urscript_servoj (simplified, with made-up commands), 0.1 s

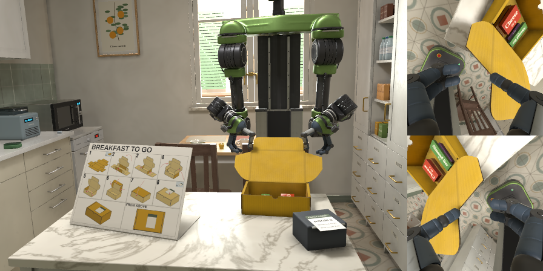R joints 11 -20 139 56 -86 126, 384 -137 1033, 21 32 -92, -50 -77 -39, 48, tips 0 -33 130, 12 32 131, -12 32 131. L joints 12 -17 137 57 -89 125, 392 140 1033, 19 -33 -92, 46 -80 38, 48, tips 0 33 130, 12 -32 131, -12 -32 131. Torso joints 700. Base. Camera 1882 21 1381, -96 -21 -18, -21 98 -4
right: servoj([0.1935, -0.3462, 2.4320, 0.9716, -1.5073, 2.1984])
right: rq_move(158)
right: set_thumb([0.000, -0.033, 0.130])
right: set_index([0.012, 0.032, 0.131])
right: set_middle([-0.012, 0.032, 0.131])
left: servoj([0.2071, -0.3015, 2.3994, 1.0011, -1.5610, 2.1765])
left: rq_move(158)
left: set_thumb([0.000, 0.033, 0.130])
left: set_index([0.012, -0.032, 0.131])
left: set_middle([-0.012, -0.032, 0.131])
set_torso([0.700])
set_base([0.000, 0.000, 0.0000])

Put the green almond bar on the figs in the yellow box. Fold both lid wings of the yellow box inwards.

right: servoj([0.1542, -0.3645, 2.3963, 0.9665, -1.4174, 2.1345])
right: rq_move(157)
right: set_index([0.012, 0.031, 0.131])
left: servoj([0.1711, -0.3236, 2.3670, 0.9926, -1.4676, 2.1139])
set_base([0.000, 0.000, 0.0001])
